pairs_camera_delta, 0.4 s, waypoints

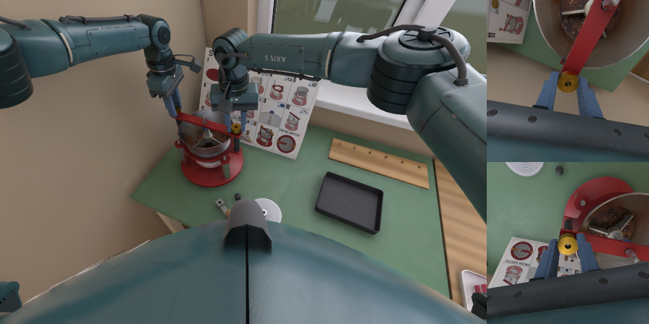R -20 -97 586, 1 61 79, -100 3 -1, 27. L -204 -160 635, -1 61 79, -20 77 -60, 29. Base. Head 1 53. Camera 618, 0 -61 -79

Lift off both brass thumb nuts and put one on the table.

R: position x=+0 y=-1 z=-1 rotation rx=-0.4 ry=-23.0 rz=-29.9 grip=-6 | L: position x=+0 y=-1 z=-1 rotation rx=+0.6 ry=-23.2 rz=-30.0 grip=-10 | base forward=+0 left=+0 turn_left=+0.0 | head pan=+0.1 tilt=-0.9
